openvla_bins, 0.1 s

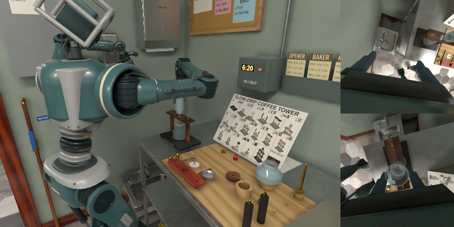R 52 -74 1148, -8 86 50, 87 -18 45, 55. L -231 -217 1284, 32 86 39, 50 20 -84, 110. Base. Camera 566, -2 -94 -33

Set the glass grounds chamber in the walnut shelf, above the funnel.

128 130 129 128 129 126 102 128 128 128 128 128 128 255 128 128 128
